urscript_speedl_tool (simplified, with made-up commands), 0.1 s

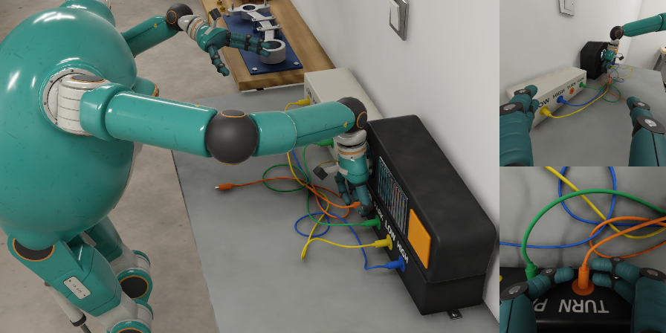R 186 1064 1427, 10 99 3, -30 0 95, 22, tips 0 -20 129, 12 19 130, -12 19 131. L -47 920 1860, 72 22 -66, -68 2 -73, 126, tips 0 75 145, 12 -74 147, -12 -74 147. Base. Camera 1097, -2 55 83, 100 4 0

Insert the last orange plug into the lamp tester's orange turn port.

right: speedl(in_tool([0.010, 0.003, -0.020, 0.00, 0.00, 0.00]), a=5)
right: rq_move(212)
right: set_thumb([0.000, 0.000, 0.000])
right: set_index([0.000, 0.000, 0.000])
right: set_middle([0.000, 0.000, 0.000])
left: speedl(in_tool([0.000, 0.000, 0.000, 0.00, 0.00, 0.00]), a=5)
left: rq_move(0)
left: set_thumb([0.000, 0.000, 0.000])
left: set_index([0.000, 0.000, 0.000])
left: set_middle([0.000, 0.000, 0.000])
set_base([0.000, 0.000, 0.00])
